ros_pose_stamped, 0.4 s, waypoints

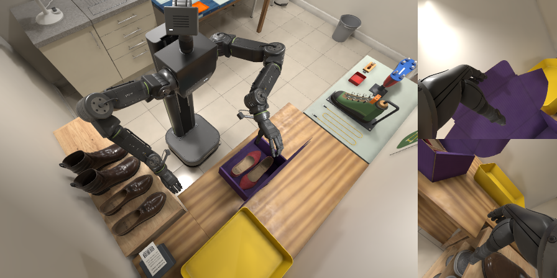R 394 -437 132, 0 0 -100, 100 0 0, 81, tips 13 -10 103, 18 89 104, 3 90 105, -11 90 102, -24 88 86. L 623 -94 387, 42 -29 -86, -85 19 -48, 81, tips 13 11 103, 17 -88 105, 3 -90 106, -11 -90 102, -24 -88 85. Base. Camera 660 -475 1086, -29 32 -90, 71 71 2
right_pose: {position: {x: 0.3942, y: -0.4373, z: 0.1320}, orientation: {x: -0.707, y: -0.707, z: 0.000, w: 0.002}}
right_gripper: {position: 0.0806}
right_thumb: {thumb_x: 0.0125, thumb_y: -0.0104, thumb_z: 0.1033}
right_index: {index_x: 0.0178, index_y: 0.0890, index_z: 0.1043}
right_middle: {middle_x: 0.0033, middle_y: 0.0896, middle_z: 0.1053}
right_ring: {ring_x: -0.0105, ring_y: 0.0899, ring_z: 0.1022}
right_little: {little_x: -0.0237, little_y: 0.0879, little_z: 0.0858}
left_pose: {position: {x: 0.6235, y: -0.0944, z: 0.3872}, orientation: {x: -0.582, y: 0.768, z: -0.253, w: 0.083}}
left_gripper: {position: 0.0806}
left_thumb: {thumb_x: 0.0130, thumb_y: 0.0106, thumb_z: 0.1032}
left_index: {index_x: 0.0174, index_y: -0.0878, index_z: 0.1047}
left_middle: {middle_x: 0.0032, middle_y: -0.0900, middle_z: 0.1055}
left_ring: {ring_x: -0.0111, ring_y: -0.0902, ring_z: 0.1024}
left_little: {little_x: -0.0239, little_y: -0.0884, little_z: 0.0854}
base: {forward: 0.0000, left: 0.0000, turn_left: 0.000}

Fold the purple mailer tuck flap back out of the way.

right_pose: {position: {x: 0.3943, y: -0.4373, z: 0.1321}, orientation: {x: -0.707, y: -0.707, z: 0.000, w: 0.002}}
left_pose: {position: {x: 0.7041, y: -0.0746, z: 0.4002}, orientation: {x: -0.507, y: 0.775, z: -0.317, w: 0.205}}
left_thumb: {thumb_x: 0.0131, thumb_y: 0.0105, thumb_z: 0.1032}
left_index: {index_x: 0.0174, index_y: -0.0882, index_z: 0.1049}
left_middle: {middle_x: 0.0032, middle_y: -0.0902, middle_z: 0.1054}
left_ring: {ring_x: -0.0110, ring_y: -0.0902, ring_z: 0.1024}
left_little: {little_x: -0.0240, little_y: -0.0886, little_z: 0.0856}
